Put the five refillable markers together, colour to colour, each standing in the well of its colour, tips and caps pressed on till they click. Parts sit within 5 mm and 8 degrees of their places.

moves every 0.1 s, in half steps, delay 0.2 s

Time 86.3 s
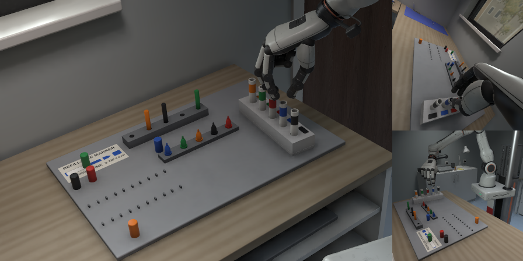C534 R533672543490599501401490513021t521546677i534588679m509589678r486557592l469556583e587571450

R404504513r500500501l501499501
R394508514500500500500
R394510514
R394510516
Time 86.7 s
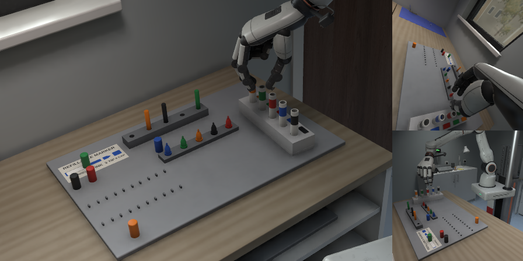C534 R516672546491600500401491513021t521545677i534588678m509587678r486557594l470556584e580574455

R394510516502500502500
R394510514502500500500
R396510514
R394510514
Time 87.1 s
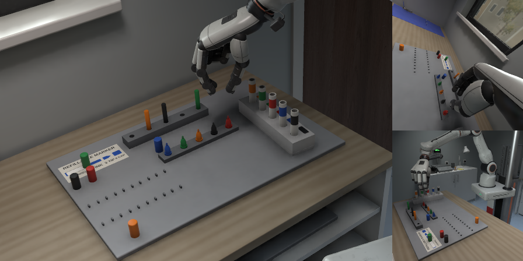C534 R493674550492600499401493512021t521545677i534588678m509587678r486557594l470555584e570580463

R394510516
R394512516
R394514516502502502500
R408522513
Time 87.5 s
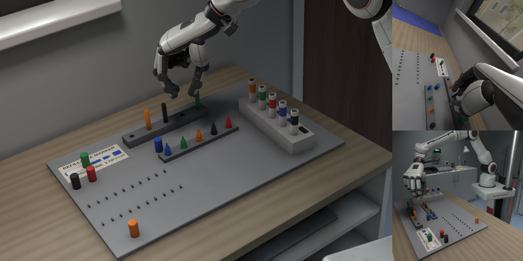C534 R467678554493600499401494512021t521545677i534588678m509587678r486557594l470555584e559589471

R430530509502500502500
R460528505i500499500
R484512502
R500500502
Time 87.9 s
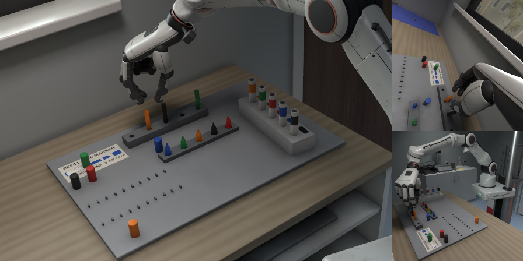C534 R452683556495600499401495513021t521545677i534588678m509587678r486557594l470555584e549600476

hold
hold
hold
hold
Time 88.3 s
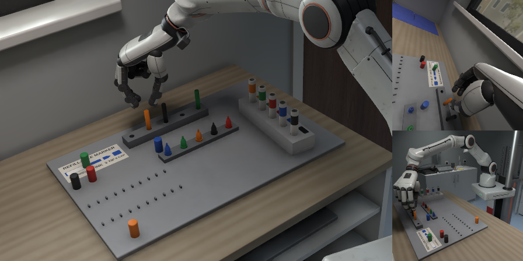C534 R451684557493600500401494513021t521545677i534587678m509587678r486557594l470555584e549600476

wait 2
R508510498
R510522496
R508528496
R504524498t500503500i500499500m500498500
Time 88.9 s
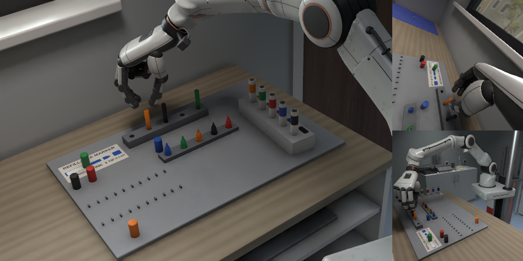C534 R452687556493600500401493513021t521545677i534587678m509587678r486557594l470555584e549600476

R502518498t500505500i500496500m500495500
R502510500t500505500
R502504500t500505500i500496500m500495500
Rt500505500i500496500m500495500
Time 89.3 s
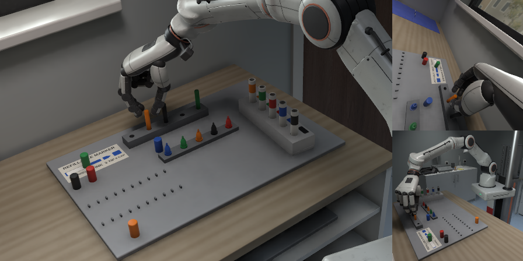C534 R452691556493600500401493513014t521549677i534585678m509584678r486557594l470555584e549601477

R502498498t500505500i500496500m500495500
Rt500505500i500496500m500495500
Rt500500499i500496500m500495500
Rt500502499i499500500m500499500
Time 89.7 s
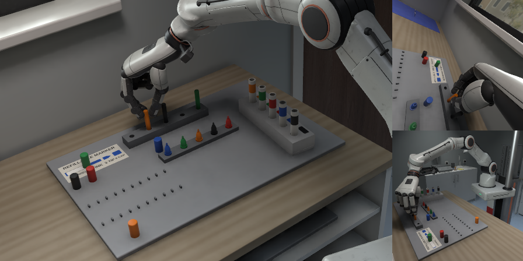C534 R452692556493600500401493513004t521554677i534580678m509578678r486557594l470555584e549601477

R504492498t500503498m500501499r500501497l500501498
R504466498t500505499i499500499m500500499l500501497
R506436500r500501496
R514412504500500498500t500503500l501500498
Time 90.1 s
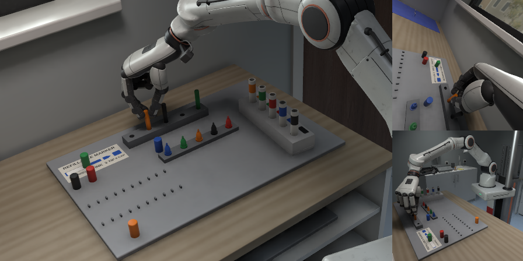C534 R452691556493600500401493513003t521555676i533580678m509577678r486558592l470556583e549600477

R528404508500500494500
R548414513500500492500
R570430519498500490500
R586448525498500490500
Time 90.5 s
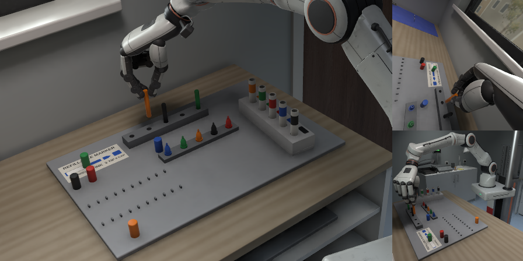C534 R456673558496600500401496513002t521555677i533580678m509577678r486558589l470556581e553596475

R594462529498500490500
R598476529498500490500
R598484529498500490500
R602488530498500488500
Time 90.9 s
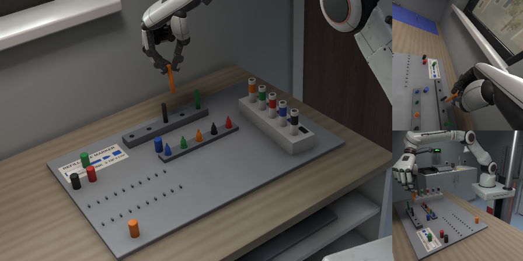C534 R477662564503600500401503513002t521555677i533580678m509577678r486558589l470556581e560592475

R600490530498500488500
R600492530498500490500
R598494529498500490500
R586500525498500492500
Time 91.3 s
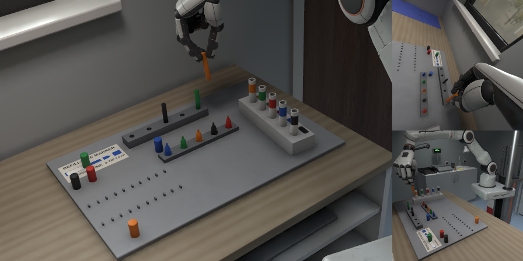C534 R496660570509600499401509513002t521555677i533580678m509577678r486558589l470556581e567591477

R566506517498500494500
R536508509
R512502502
hold
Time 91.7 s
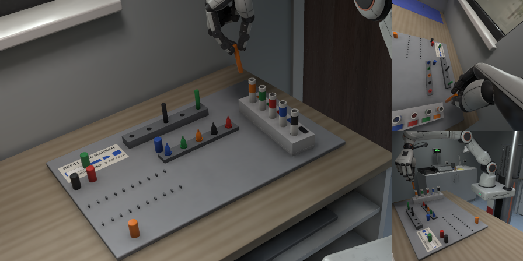C534 R512661575513599497402513513002t521555677i533580678m509577678r486558589l470556581e571591479

hold
hold
R512508494502498496500
R520518490502498492500
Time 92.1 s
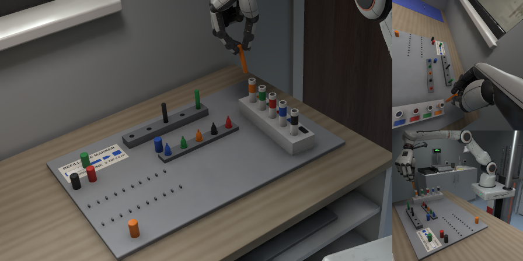C534 R512661575514599497402514513002t521555677i533580678m509577678r486558589l470556581e571592479

R516518490
R508512496
R506510498
R504508498
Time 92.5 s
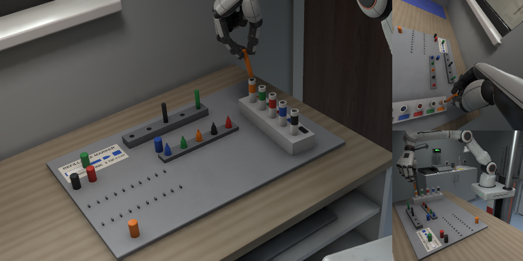C534 R515664573517599498402517512002t521555677i533580678m509577678r486558589l470556581e571590478

R500504498
R498502500
R502502498500500504500
R510502498502500508500
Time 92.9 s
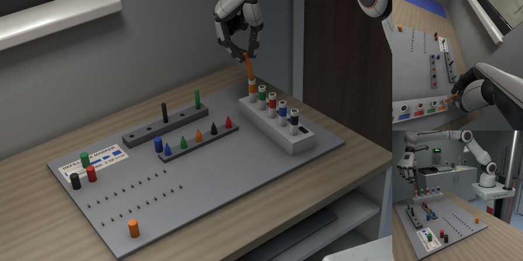C534 R515666573517598498402517512002t521555677i533580678m509577678r486558589l470556581e571590478

R520502496502500516500
R524506496502500524500
R524512498502500524500
R520520498502500520500
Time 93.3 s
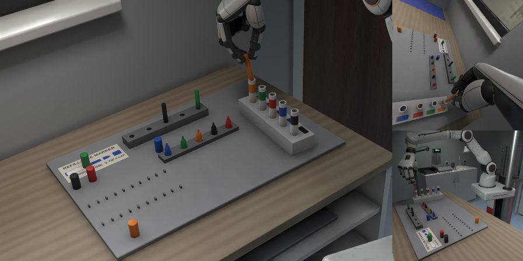C534 R517667573509600499401509512002t521555677i533580678m509577678r486558589l470556581e575587476

R512532498500500512500
R506544498
R502546498
R500536498
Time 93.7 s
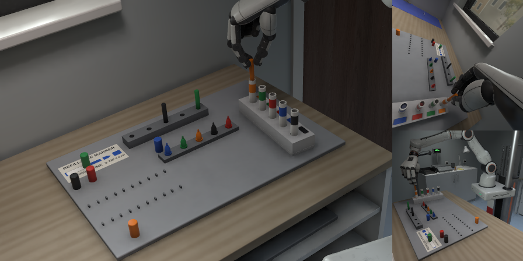C534 R519673573496600501401496512002t521555677i533580678m509577678r486558589l470556581e578587476

R502520498
hold
hold
hold
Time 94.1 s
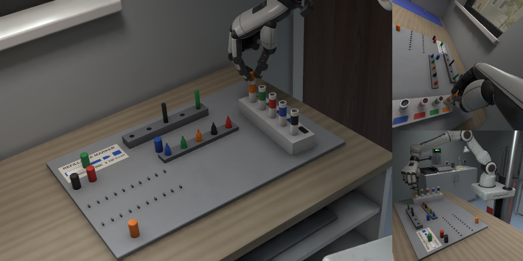C534 R519680573497600500401497512002t521555677i533580678m509577678r486558589l470556581e578588477

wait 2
R500498498
R500498496
hold
R500496498
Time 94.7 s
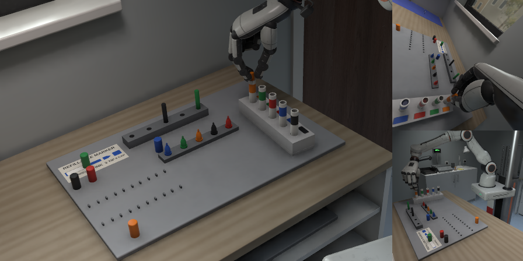C534 R519680573497600500401497512002t521555677i533580678m509577678r486558589l470556581e578588477

hold
hold
R502500498t500501500i500499500m500499500
Rt500499500i500499500m500499500
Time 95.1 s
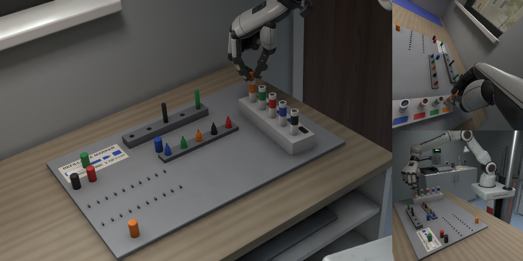C534 R519679573497600500401497512002t521555677i533580678m509577678r486558589l470556581e578587477

Ri500501500m500501500
Rt500498500i500502500m500502500
R502496498t500498500i500503500m500503500
R502490498t500497500i500503500m500504500
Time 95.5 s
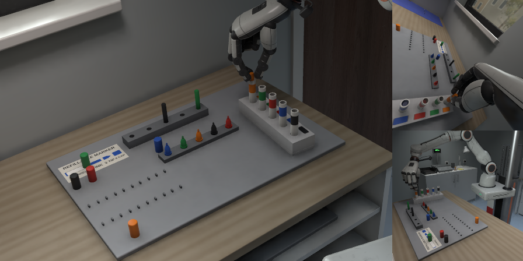C534 R519680573497600500401497512006t521553677i534582678m509579678r486558589l470556581e578588477

R500470498t500492500i500507500m500509500r500500502l500500502
R492454498i500505500r500500503
R466464501i500502500l500500502
R438490505m500501500r500499502l500499502
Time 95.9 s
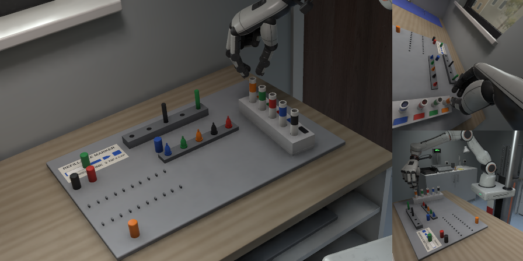C534 R518674573497600501401497512019t521547677i534588678m509587678r486558591l470556582e578586476

R414512507500500502500r500499502
R400520508500500504500
R396528508500500504500
R402532507502500504500
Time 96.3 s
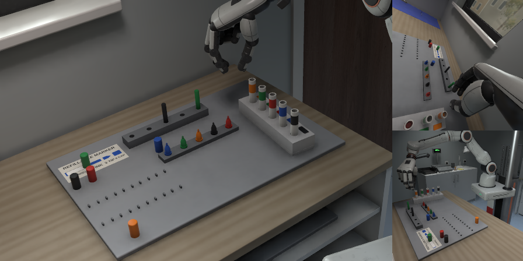C534 R499676575496600500401496512021t521545677i534587678m509588678r486557594l469555584e570592480

R420540505502500504500
R444538505
R472524502502500504500
R494508500
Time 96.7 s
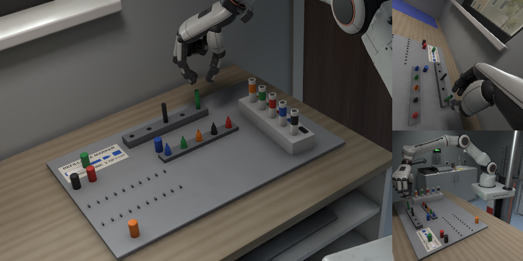C534 R483684576495600499401495512021t521545677i534587678m509588678r486557594l469555584e562601485

hold
hold
R504508500500502502500
R504520500500502504500
